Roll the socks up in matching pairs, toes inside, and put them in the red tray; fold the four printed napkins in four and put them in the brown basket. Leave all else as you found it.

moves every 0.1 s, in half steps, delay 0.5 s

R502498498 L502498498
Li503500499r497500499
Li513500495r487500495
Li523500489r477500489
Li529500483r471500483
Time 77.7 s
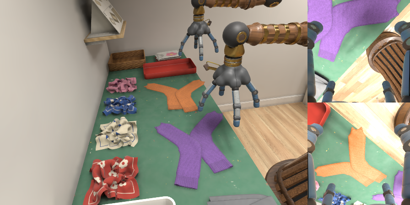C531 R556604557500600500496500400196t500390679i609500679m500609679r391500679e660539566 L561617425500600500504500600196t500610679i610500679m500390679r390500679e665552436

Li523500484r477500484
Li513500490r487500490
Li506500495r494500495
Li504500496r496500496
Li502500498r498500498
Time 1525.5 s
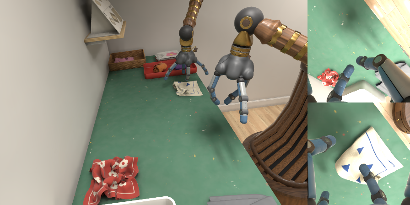C531 R536641551499600508508508401083t500415679i627500669m500517680r373500669e584511618 L555605415483598499598517508015t500505676i639500661m500471679r360500660e652572367

Rt500491497i482500504m500517502r518500504
Rt500492497i482500503m500515501r518500503
Rt500492497i482500502m500514500r518500502
R502498498t500492496i482500501m500512499r518500501
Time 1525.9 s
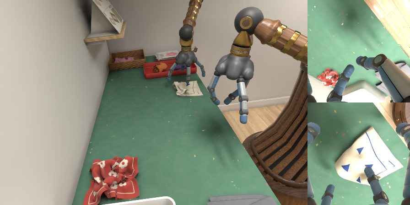C531 R536641551499600508508508401139t500381670i607500678m500540688r393500678e584511618 L555605415483598499598517508015t500505676i639500661m500471679r360500660e652572367

R501498490498500500500t500492495i482500500m500511498r518500500e491500487
R499498480t500492494i482500499m500512498r518500499
R498498476498500500500t500493495i482500498m500514498r518500498
R498498476t500494496i482500498m500515498r518500498
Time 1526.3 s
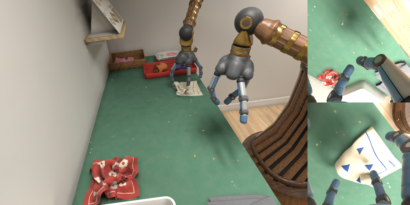C531 R536641551499600508508508401172t500369666i584500683m500560691r416500683e584511618 L555605415483598499598517508015t500505676i639500661m500471679r360500660e652572367

R497496478498500500500t500494495i484500498m500515497r516500497
R499496478496500500500t500494495i486500498m500513497r514500498
R499498478496500500500i486500497m500512496r513500498
R498498476t500495496i490500498m500512496r510500498
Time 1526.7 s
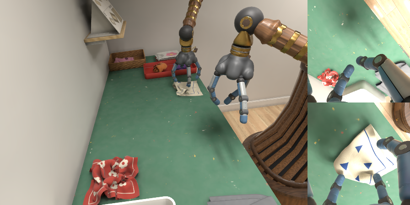C531 R536641548499600507508507401196t500360660i562500683m500575689r438500683e582511615 L555605415483598499598517508015t500505676i639500661m500471679r360500660e652572367

R498498476498500500500m500512495r506500499
R498498476496500500500m500513495
R498498476t500501501m500513495
R498496476498500500500m500514494e491504481
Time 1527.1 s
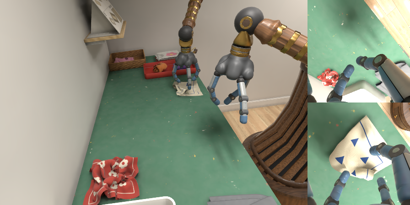C531 R535641543499600505508505400196t500352655i543500681m500592686r457500680e581512613 L555605415483598499598517508015t500505676i639500661m500471679r360500660e652572367

R498496476496500500500m500512494e491500483
R499496478m500511494e491506481
R499498478498500500500m500508495
R499500478498500500500
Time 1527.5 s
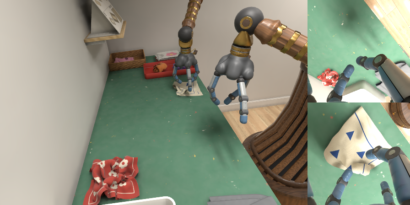C531 R534641538499600503508503400196t500349652i535500679m500607680r465500679e580514610 L555605415483598499598517508015t500505676i639500661m500471679r360500660e652572367

R499504488498500500500
R500510496
R502512502
R502514502t500501500
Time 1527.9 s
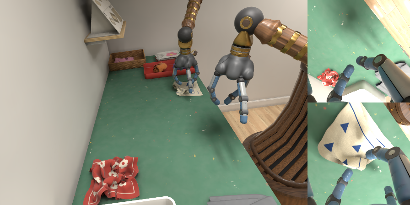C531 R533641532500600501508501400196t500350653i535500679m500621673r465500679e578514607 L555605415483598499598517508015t500505676i639500661m500471679r360500660e652572367

R502514502
R504512500
R502506500t500496497
hold
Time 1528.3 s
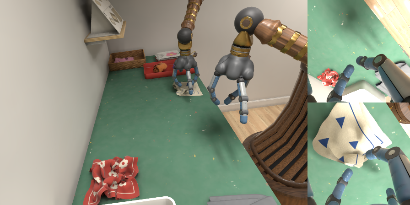C531 R533642530500600500508500400196t500350653i535500679m500625671r465500679e578516606 L555605415483598499598517508015t500505676i639500661m500471679r360500660e652572367

Rt500498498
Rt500502501
R502500502
R504508502t500499500
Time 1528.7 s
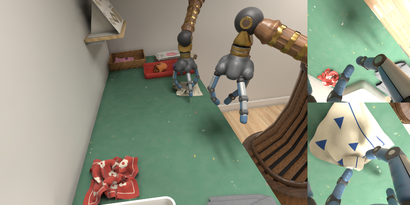C531 R533645530500600500508500400196t500354656i535500679m500625671r465500679e579518605 L555605415483598499598517508015t500505676i639500661m500471679r360500660e652572367

R504516502
R504520502
R504520502t500502501e499512490
R504518500e497510488
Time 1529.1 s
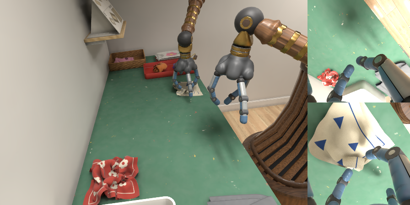C531 R533645530500600500508500400196t500351654i535500679m500625671r465500679e579518605 L555605415483598499598517508015t500505676i639500661m500471679r360500660e652572367

R504518502t500501500
R504520502t500498498
R504518502t500496497
R504510502
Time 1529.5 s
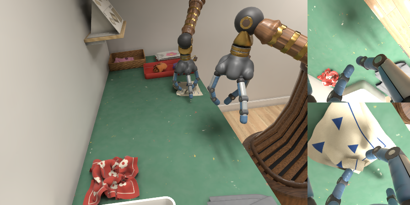C531 R533649530500600500508500400196t500349653i535500679m500625671r465500679e579521604 L555605415483598499598517508015t500505676i639500661m500471679r360500660e652572367

hold
Rt500501501
Rt500502501
Ri508500499r491500500
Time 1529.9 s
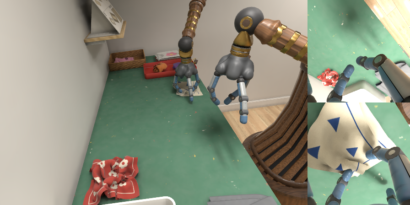C531 R534654530500600500508500400196t500352655i535500679m500625671r465500679e579524603 L555605415483598499598517508015t500505676i639500661m500471679r360500660e652572367

hold
Rt500497498i509500500r490500500
Ri511500501r488500501
Rt500499499i512500501r487500502
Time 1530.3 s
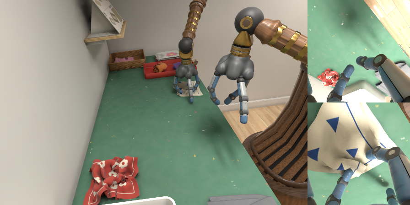C531 R534654530499600500508500400196t500350654i535500679m500625671r466500679e579524603 L555605415483598499598517508015t500505676i639500661m500471679r360500660e652572367

Rt500502502i512500501r487500501
Rt500502501i512500501r487500501
Rt500500499i510500501r487500501
Rt500499499r487500500
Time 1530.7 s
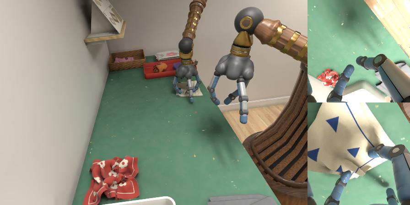C531 R534655530500600500508500400196t500349653i543500678m500625671r457500678e579524603 L555605415483598499598517508015t500505676i639500661m500471679r360500660e652572367

Rt500497498r489500500
hold
Rt500501500
Rt500503502
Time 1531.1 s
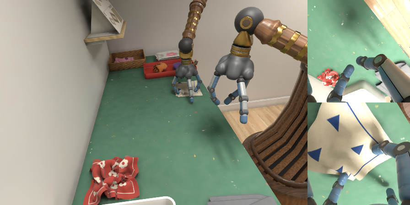C531 R534654530500600500508500400196t500352655i555500678m500625671r444500679e579524603 L555605415483598499598517508015t500505676i639500661m500471679r360500660e652572367

Rt500505503
Rt500506504
R502492500t500506503
R502484500
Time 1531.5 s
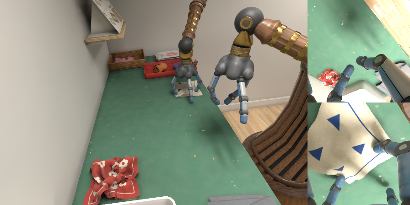C531 R534654530500600500508500400196t500349653i557500679m500625671r434500679e579524603 L555605415483598499598517508015t500505676i639500661m500471679r360500660e652572367

R502480502
R502478502
R502468502
R502458500e494472504
R502454500e492468503
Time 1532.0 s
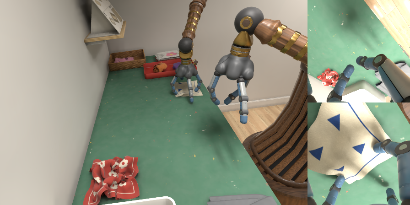C531 R534653530500600500508500400196t500358658i559500679m500625671r434500679e579523604 L555605415483598499598517508015t500505676i639500661m500471679r360500660e652572367

R502456500
R502472502
hold
hold
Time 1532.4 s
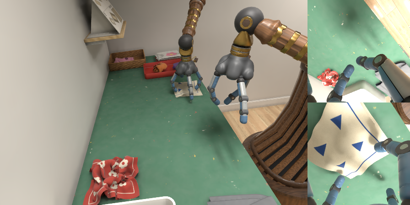C531 R534648530500600500508500400196t500358658i560500679m500625671r433500679e579518606 L555605415483598499598517508015t500505676i639500661m500471679r360500660e652572367

R500500500
Rt500501501i514500500m500491505r484500500
Rt500514511i517500501m500483508r483500500
Rt500523516i517500500m500483507r483500499
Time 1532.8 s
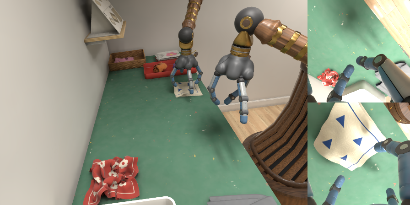C531 R534640530500600500508500400196t500358658i560500679m500625671r433500679e579514607 L555605415483598499598517508015t500505676i639500661m500471679r360500660e652572367

Rt500525515i518500499m500482506r482500498
Rt500526512i518500498m500483505r483500497
Rt500527510i518500498m500486505r483500496
Rt500528508i518500497m500488504r483500495
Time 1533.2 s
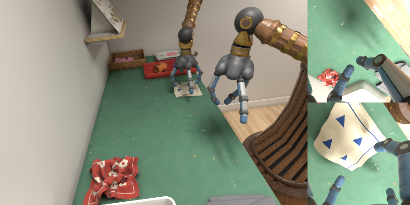C531 R534641530500600500508500400196t500359659i566500680m500621673r426500679e578515607 L555605415483598499598517508015t500505676i639500661m500471679r360500660e652572367

Rt500527505i517500496m500488503r483500495
Rt500520502i517500495m500486503r483500494
Rt500514500i517500494m500487502r485500494
Rt500510499i517500493m500487502r488500495
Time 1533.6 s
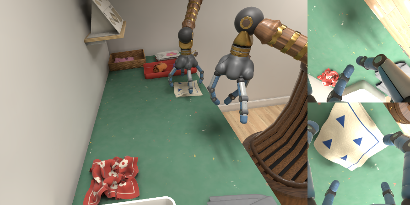C531 R534641530500600500508500400187t500392678i588500679m500598681r404500677e578515607 L555605415483598499598517508015t500505676i639500661m500471679r360500660e652572367

Rt500509499i516500493m500488502r491500497
Rt500508498i512500494m500488502r493500498
R502498502t500507498i509500496m500488501r494500498
R503498512t500507498i507500497m500487501r494500497
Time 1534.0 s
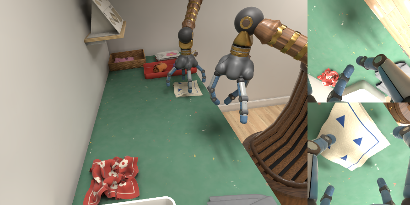C531 R534641530500600500508500400140t500424685i610500674m500583686r384500671e578515607 L555605415483598499598517508015t500505676i639500661m500471679r360500660e652572367

R503498520502500500500t500508496i506500497m500487500r494500497
R504500524t500507497i506500497m500487500r494500497
R504500524502500500500i506500497m500487499r495500498
R504500524504500500500i505500497m500487499r495500497
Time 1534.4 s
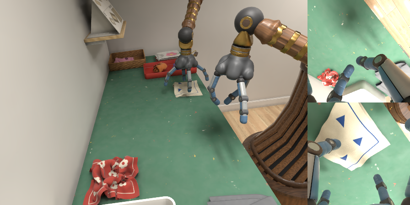C531 R534641530500600500508500400114t500435683i628500666m500569688r372500666e578515607 L555605415483598499598517508015t500505676i639500661m500471679r360500660e652572367

R504500524i503500498m500487499r496500498
R504500524502500500500m500488499
R506500524502500502500m500487498e500494504
R506500524502500502500m500487497
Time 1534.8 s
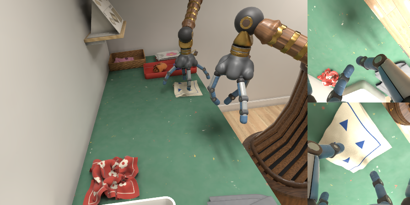C531 R534641534500600501508501400089t500445679i636500663m500553688r365500663e580514610 L555605415483598499598517508015t500505676i639500661m500471679r360500660e652572367

R504498524502500500500m500487497
R504498524504500500500m500487497
R504500524m500488497
R504500524502500500500m500487496
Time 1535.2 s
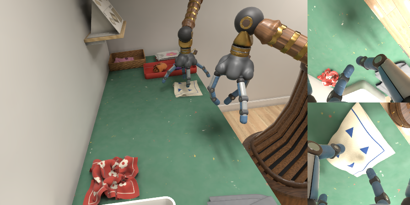C531 R534641540500600503508503400073t500445679i639500661m500538687r360500661e581513612 L555605415483598499598517508015t500505676i639500661m500471679r360500660e652572367

R504500524502500500500m500489496
R504500524504500500500
R503500522
R503506514
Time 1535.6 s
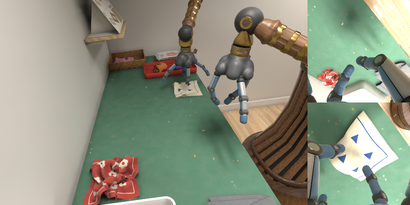C531 R535641545499600506508506400058t500445679i639500661m500522684r360500660e582512615 L555605415483598499598517508015t500505676i639500661m500471679r360500660e652572367

R502514506
R502516500
R502514498e495508488
R502508500
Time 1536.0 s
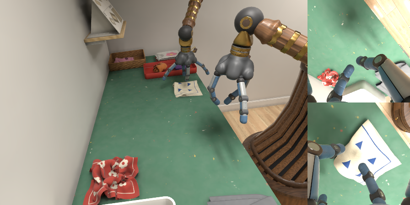C531 R536641550500600507508507401046t500445679i639500661m500511680r360500660e583511617 L555605415483598499598517508015t500505676i639500661m500471679r360500660e652572367

R502502500
hold
hold
R504508502
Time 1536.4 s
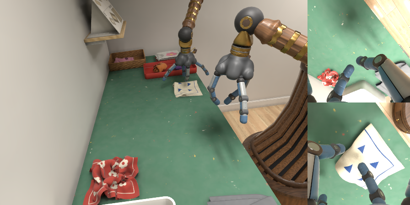C531 R536644551500600508508508401045t500445679i639500661m500510679r360500660e583513616 L555605415483598499598517508015t500505676i639500661m500471679r360500660e652572367

R504518502
R504520502
R504520502
R504520500500500502500
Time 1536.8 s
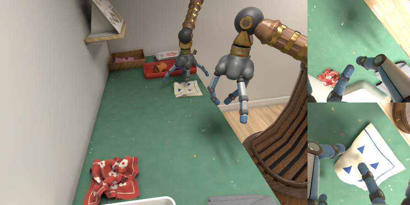C531 R536645551500600508508508401045t500445679i639500661m500510679r360500660e583513616 L555605415483598499598517508015t500505676i639500661m500471679r360500660e652572367

R504520500
R504520502
R504518502
R504510500
